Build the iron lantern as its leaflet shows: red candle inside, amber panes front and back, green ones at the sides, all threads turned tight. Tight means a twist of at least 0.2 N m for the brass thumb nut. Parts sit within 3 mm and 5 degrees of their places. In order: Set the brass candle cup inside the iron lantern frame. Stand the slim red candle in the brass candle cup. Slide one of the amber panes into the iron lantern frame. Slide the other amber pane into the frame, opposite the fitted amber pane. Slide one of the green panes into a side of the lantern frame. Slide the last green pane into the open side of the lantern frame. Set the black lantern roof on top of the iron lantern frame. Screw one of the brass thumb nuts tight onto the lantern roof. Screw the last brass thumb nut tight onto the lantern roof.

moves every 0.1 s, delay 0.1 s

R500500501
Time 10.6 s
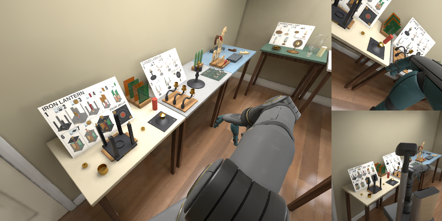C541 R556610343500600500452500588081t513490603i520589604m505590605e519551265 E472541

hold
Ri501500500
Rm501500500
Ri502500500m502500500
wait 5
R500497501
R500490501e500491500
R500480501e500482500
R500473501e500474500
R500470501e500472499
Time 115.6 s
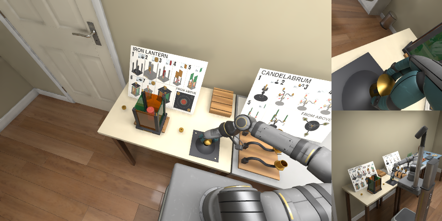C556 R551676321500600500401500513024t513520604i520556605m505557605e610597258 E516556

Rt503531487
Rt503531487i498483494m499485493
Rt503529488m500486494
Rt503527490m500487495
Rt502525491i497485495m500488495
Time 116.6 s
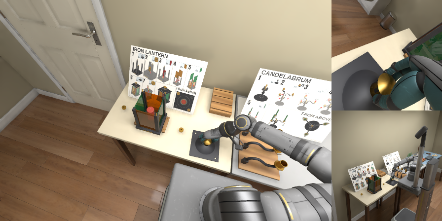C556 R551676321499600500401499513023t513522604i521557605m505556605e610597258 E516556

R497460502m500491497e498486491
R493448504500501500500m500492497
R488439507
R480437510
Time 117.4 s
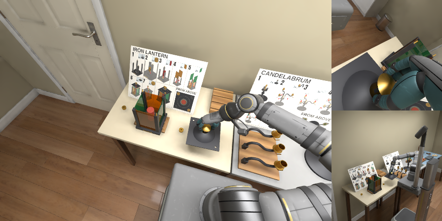C556 R543646326500600500401500514023t513521604i521557606m505556605e607585258 E516556

R451458525
R447464527500501501500
R444469528e471485544
R442474529500502501500
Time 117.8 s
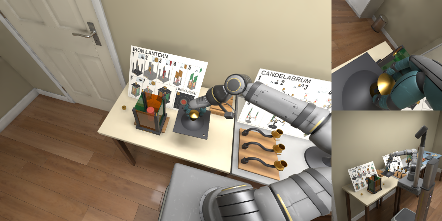C556 R527632334500600500401500516023t513521604i521557606m505556605e600577270 E516556

R441479529
R440484530
R440488530501501500500
R440493531501502500500
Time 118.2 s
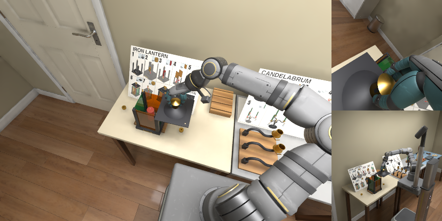C556 R508625343499600499401499517023t513521604i521557606m505556605e588573284 E516556

R440499531
R446505528
R458511522
R473512514501501501500i497487496m500491496
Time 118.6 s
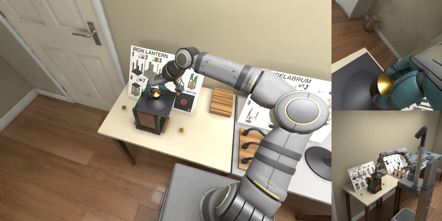C556 R488624353499600499402499518023t513521604i521557606m505556605e572573297 E516556

R487509508
hold
Rt502520494
hold
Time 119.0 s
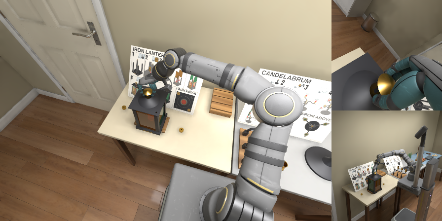C556 R481627356499600500402499519023t513521604i520557606m505556605e566575301 E516556

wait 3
R502498499
hold
hold
R502498499
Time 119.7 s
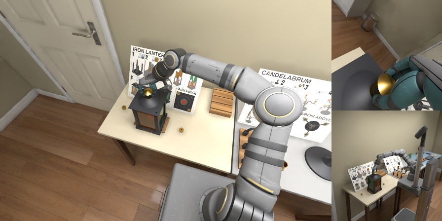C556 R481627356499600500402499519023t513521604i520557606m505556605e566575301 E516556

hold
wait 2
R501498500501499501500
R501500500e504506502
R501504500501499502500e504507503
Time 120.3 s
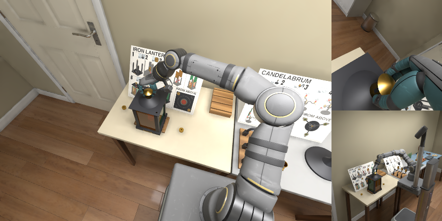C556 R482627356498600500402498519023t513521604i520557606m505556605e567575301 E516556

R501509499
R501512499
R501513499
hold
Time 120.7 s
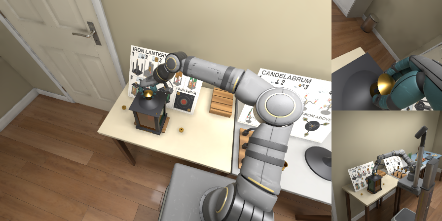C556 R482630356497600501402497518023t513521604i520557606m505556605e568577302 E516556

R501504500
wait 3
R501500499t501511497i499493498m500495498
Rt501500500i500499500m500499500
Rt500499500i500501500m500501500
Rt500499500i500502500m500502500
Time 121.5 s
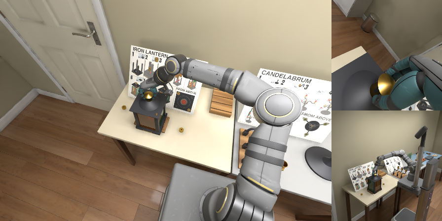C556 R481632356497600501402496518025t513520604i520558606m505557605e568578302 E516556

Rt500498500i500502500m500502500
Rt500498500i500503500m500503500
Rt500492500i500508500m500508500
R500499500t500490500i500511500m500511500
hold
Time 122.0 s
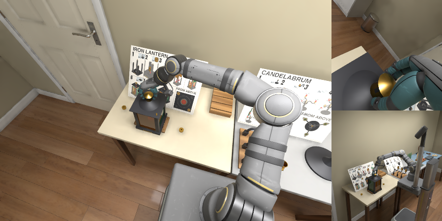C556 R482633356497600501402497518037t513515604i520564606m505564605e568578302 E516556

hold
Ri500501500
hold
hold
Rm501500500
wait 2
R501492500t500497500i500503499m500503500
R501483500
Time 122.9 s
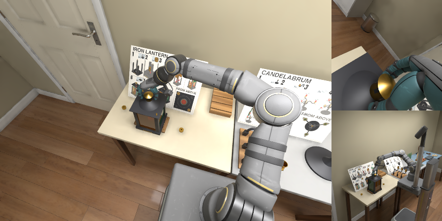C556 R481632356497600501402497518050t513508604i520570606m506570605e568578302 E516556

R501469500
R501462500i500501500
R501464500m500501500
R501473500
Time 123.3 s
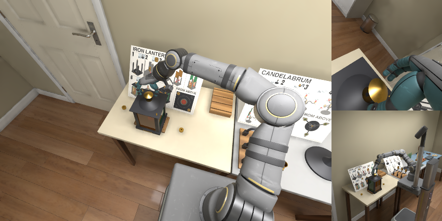C556 R481625356497600501402496518055t513506604i520573605m506573605e567575301 E516556

R501484500
hold
hold
hold
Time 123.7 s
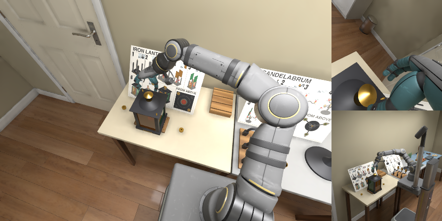C556 R481618356497600501402496518056t513505604i520573605m506574605e566573300 E516556

hold
B500502500
B498509500
B496519500
B495529500
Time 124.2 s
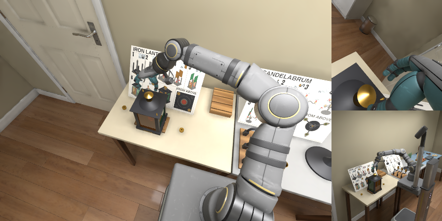C556 R481618356496600501402496518056t513505604i520573605m506574605e565573300 E516556

B494538500
B492546500
B490553500
B489559500
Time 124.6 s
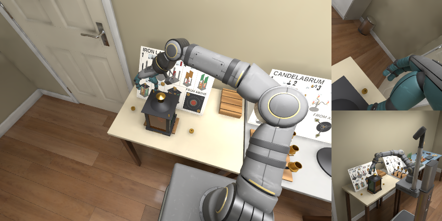C556 R481618356496600501402496518056t513505604i520573605m506574605e566573300 E516556

B488564500
B488567499
B488569499
B488569500
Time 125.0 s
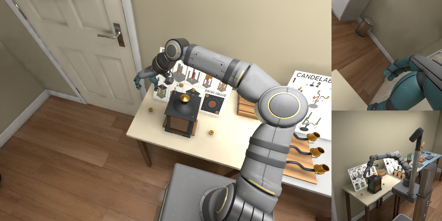C556 R481618356497600501402496518056t513505604i520573605m506574605e566573300 E516556

B488568500
B488565500
B489561500
B490555500
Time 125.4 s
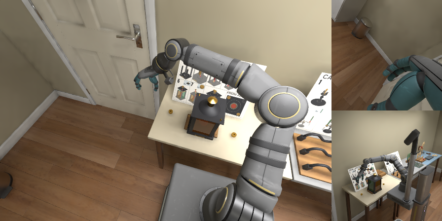C556 R482618356497600501402497518056t513505604i520573605m506574605e567573300 E516556

B491548500
B492540500
B494532500
B496523499
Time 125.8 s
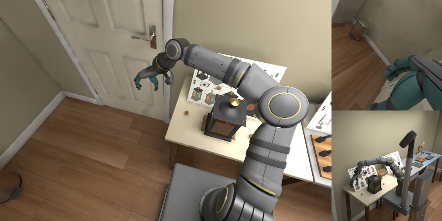C556 R482618356497600501402497518056t513505604i520573605m506574605e565573300 E516556

B498513500
hold
hold
hold
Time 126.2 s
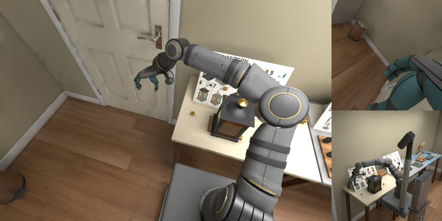C556 R482618356497600501402497518056t513505604i520573605m506574605e567573300 E516556

hold
R506504501500504500500t500503500i500497500m500498500
R513509502500508500500t500506500i500494500m500495500
R522517504500515500500m500495500
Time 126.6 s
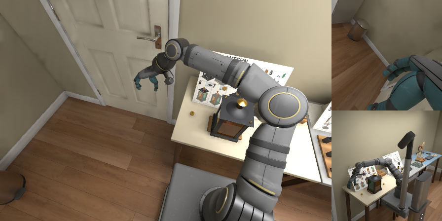C556 R482618356497600501402497519055t513506604i520573605m506573605e567573300 E516556

R528523505500519500500t500505500i500495500m500495500
R533527506500522500500t500501500i500499500m500498500
R535529507500524499500t500508499i499496500m500496499
R535529507500524499500t500501500i500498500m500497500
